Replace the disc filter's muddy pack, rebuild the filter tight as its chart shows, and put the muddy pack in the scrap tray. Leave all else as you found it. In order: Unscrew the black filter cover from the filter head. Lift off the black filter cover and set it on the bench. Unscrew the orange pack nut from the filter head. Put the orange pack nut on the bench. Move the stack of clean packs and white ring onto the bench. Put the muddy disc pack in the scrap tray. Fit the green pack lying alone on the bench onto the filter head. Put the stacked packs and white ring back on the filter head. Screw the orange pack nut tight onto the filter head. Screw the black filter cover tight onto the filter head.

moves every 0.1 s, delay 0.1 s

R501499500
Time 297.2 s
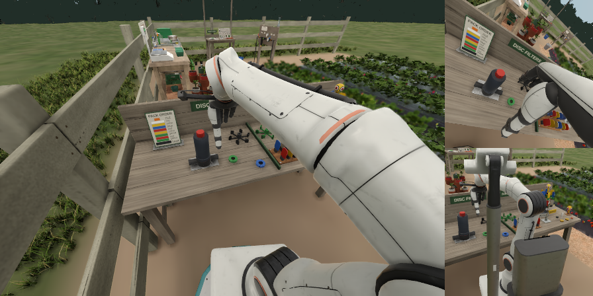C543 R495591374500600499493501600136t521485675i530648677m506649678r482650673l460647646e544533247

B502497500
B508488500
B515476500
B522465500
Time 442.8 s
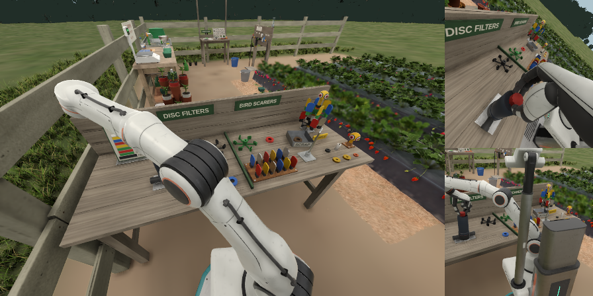C543 R428610368500600500590500543030t516540676i535590677m510593678r486561580l468559572e488555293

hold
R501498496t508519496i498491498m499488496
Rt499500500i500499500m500499500r500499500
R501497496t500499500i500501500m500501500
R501497496500502500500t500499500i500502500m500501500
Rt500498499m500501499
R501496497t500498499i499501499m500502499
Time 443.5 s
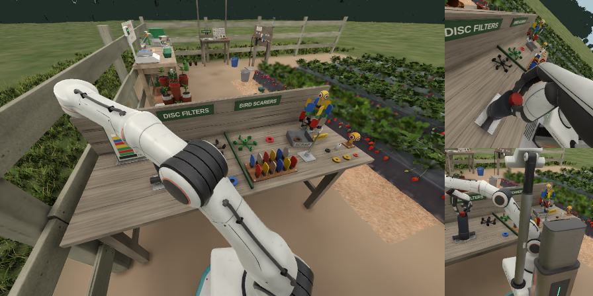C543 R428610368500600500591500542034t517538676i536593678m510596679r486560579l468559572e488555294

R501492498500499500500t502492500i499508499m500508499r500499505l501498505
R501486498500497500500t503488501i498515499m500512499r500498505l501498504
R502476498500493500500t504488501i498517500m499511500r500496507l501498508
R504468496500489500500i499509501r500498508
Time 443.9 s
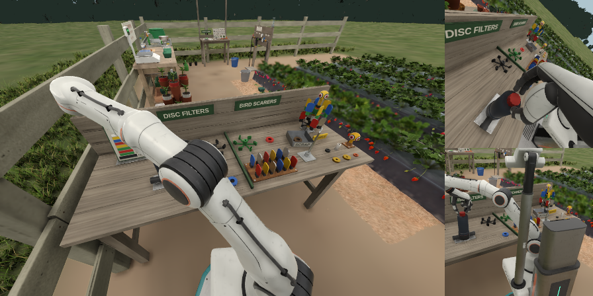C543 R428607368500600500590500544050t518531676i535601677m510603678r486559583l469557576e488555293

R510465491500486500500i500501500l501499503
R516467485500485500500i500498500r500501505l501500502
R521472481501485501500r500500503l500500502
R521477479501487501500
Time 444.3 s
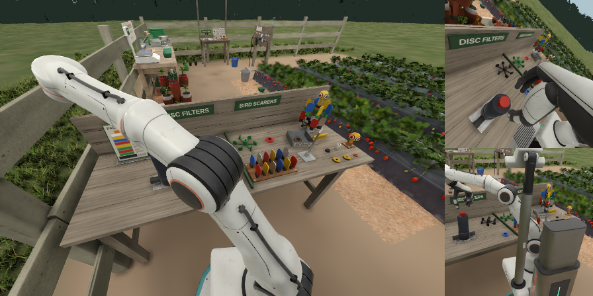C543 R432593364500600500579500561064t521524676i534609678m509609678r486557591l470556581e496547287

R517484483500491500500l500500502
R511491490500495499500r500500501l501500502
R505496496
R502498498500499500500l501499501
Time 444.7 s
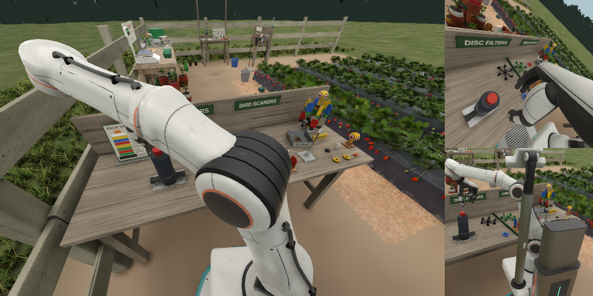C543 R438586358500600500569500572064t521523676i534609678m509609678r486557593l469556583e508539279

hold
hold
hold
hold
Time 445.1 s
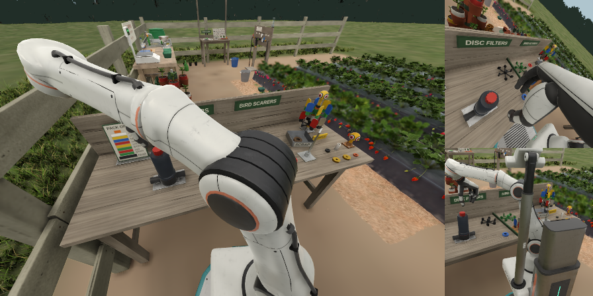C543 R439586357500600500569500573064t521523676i534609678m509609678r486557594l470555584e509538279

hold
hold
hold
hold
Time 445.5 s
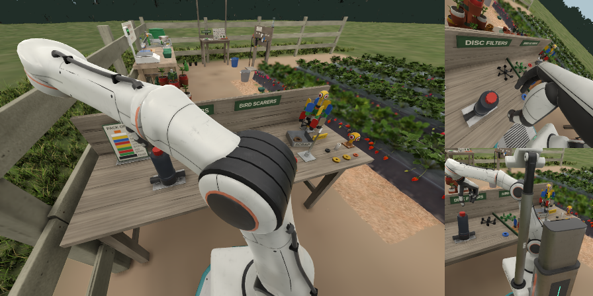C543 R439586357500600500569500573064t521523676i534609678m509609678r486557594l470555584e509539279

hold
hold
hold
hold
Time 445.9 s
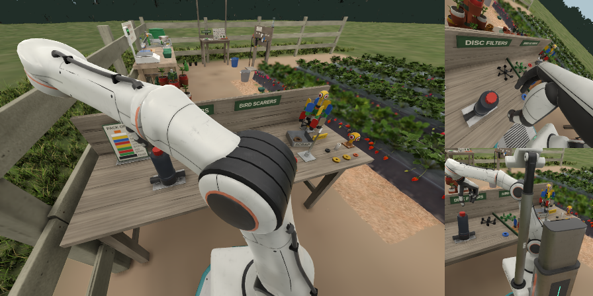C543 R439586357500600500569500573064t521523676i534609678m509609678r486557594l470555584e509539279

done
